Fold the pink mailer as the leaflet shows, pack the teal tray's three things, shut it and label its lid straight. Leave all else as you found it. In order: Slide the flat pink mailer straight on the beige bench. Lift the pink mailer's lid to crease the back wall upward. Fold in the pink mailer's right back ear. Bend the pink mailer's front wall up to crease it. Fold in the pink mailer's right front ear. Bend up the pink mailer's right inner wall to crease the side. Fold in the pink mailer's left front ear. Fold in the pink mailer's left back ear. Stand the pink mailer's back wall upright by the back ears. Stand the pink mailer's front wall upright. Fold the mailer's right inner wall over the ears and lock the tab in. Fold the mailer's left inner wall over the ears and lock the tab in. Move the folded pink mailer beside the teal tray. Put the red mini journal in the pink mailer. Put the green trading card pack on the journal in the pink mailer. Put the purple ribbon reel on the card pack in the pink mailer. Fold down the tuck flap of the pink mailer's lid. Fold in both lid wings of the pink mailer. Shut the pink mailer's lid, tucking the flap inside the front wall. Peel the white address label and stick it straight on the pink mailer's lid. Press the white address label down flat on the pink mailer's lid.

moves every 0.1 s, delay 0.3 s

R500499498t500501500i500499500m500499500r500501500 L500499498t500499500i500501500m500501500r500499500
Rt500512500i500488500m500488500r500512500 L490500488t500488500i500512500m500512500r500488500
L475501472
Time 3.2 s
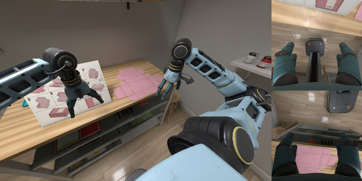C543 R541584338500600500421500439112t519434631i519566631m481566631r481434631e598562299 L439585314500600500579500561112t519566631i519434631m481434631r481566631e405540246 E462542

Rt500511500i500489500m500489500r500511500 L461502458t500489500i500511500m500511500r500489500
Rt500510499i500490499m500490499r500510499 L454502450t500489500i500511500m500511500r500489500
Rt500511500i500490500m500490500r500510500 L452503448t500489500i500511500m500511500r500489500
Rt500511500i500489500m500489500r500511500 L453503448t500489500i500511500m500511500r500489500
Rt500512500i500489500m500489500r500511500 L453503448t500489500i500511500m500511500r500489500
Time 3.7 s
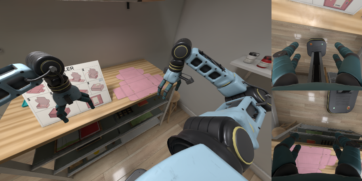C543 R541584338500600500421500439088t519448631i519552632m481552632r481448632e598562299 L428585303500600501579500561089t519552631i519447631m481447631r481553631e394540235 E462542

Rt500512500i500489500m500489500r500511500 L453502448t500489500i500511500m500511500r500489500
Rt500512500i500489500m500489500r500511500 L452502447t500489500i500511500m500511500r500489500
Rt500512500i500489500m500489500r500511500 L452502447t500488500i500511500m500511500r500489500
Rt500512500i500488500m500488500r500512500 L452503447t500488500i500512500m500512500r500488500
Rt500512500i500488500m500488500r500512500 L452503447t500487500i500512500m500512500r500488500
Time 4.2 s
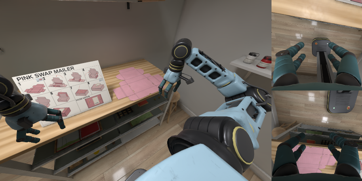C543 R541584338500600500421500439055t519466631i519537631m481537631r481463631e599562299 L408586282500600501579500561055t519534631i519463632m481463632r481537632e381544211 E462542

Rt500513500i500487500m500487500r500513500 L452503448t500487499i500513499m500513499r500487499e499505442
Rt500512500i500487500m500487500r500513500 L452503448t500488499i500513499m500513499r500487499
Rt500506500i500487500m500487500r500513500 L453502448t500494500i500513500m500513500r500487500
Rt500504500i500494500m500494500r500506500 L453502448t500495500i500505500m500505500r500495500
Rt500502499i500498499m500498499r500502499 L453502448i500505500m500505500r500495500
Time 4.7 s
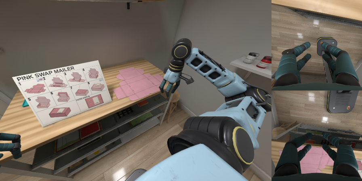C543 R541584338500600500421500439019t519485631i519520632m481520632r481480632e599562300 L388588261500600500579500561020t519516631i519480631m481480631r481520631e378547186 E462542

Rt500506498i500493497m500493497r500507497 L452503448t500497499i500505498m500505498r500495498
Rt500501500i500497500m500497500r500503500 L462502458t500492497i500513495m500513495r500487495
Ri500498500m500498500r500502500 L477501474t500497499i500504498m500504498r500496498
Lt500495498i500508497m500508497r500492497
Lt500504501i500496502m500496502r500504502
